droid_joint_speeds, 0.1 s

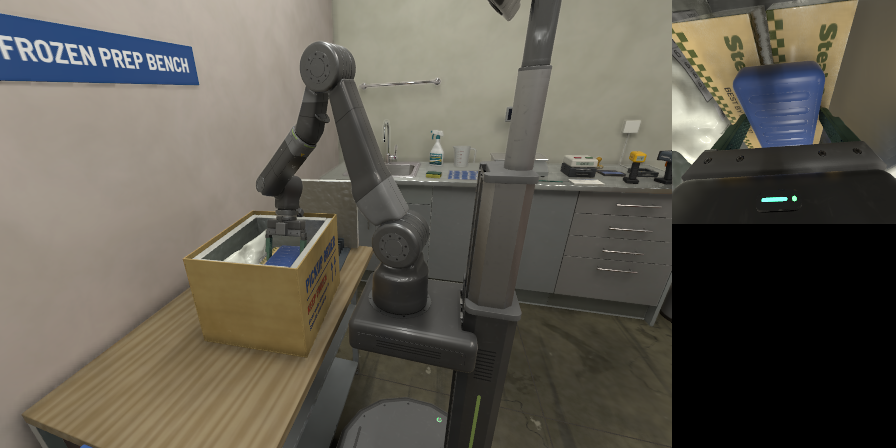R joints 9 31 104 25 52 -120, 421 -40 192, -3 34 -94, -100 -8 0, 100. Torso joints 539. Base. Camera -33 711 650, 32 -87 -38, -94 -33 -5

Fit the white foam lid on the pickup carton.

[0.00, -0.18, -0.04, -0.07, 0.20, 0.12, 0.09, 0.000, 0.000, 0.000, 0.00]
